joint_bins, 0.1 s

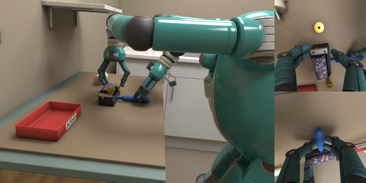R joints 108 27 -88 121 52 -79 32, 399 92 34, 51 22 -83, -10 97 20, 18, tips 0 -19 145, 12 18 146, -12 15 145. L joints 98 36 -68 82 -92 94 -119, 520 38 63, 0 1 -100, -100 9 1, 57, tips 0 37 145, 12 -36 146, -12 -36 147. Torso joints 454. Base. Camera 254 934 309, 17 -94 -29, -98 -20 7

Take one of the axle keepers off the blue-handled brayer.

128 128 128 128 128 128 128 7 128 128 128 128 128 128 128 128 128 127 128 127 129 127 127 128 116 128 128 128 128 128 128 128 128 128 128 128 128 128
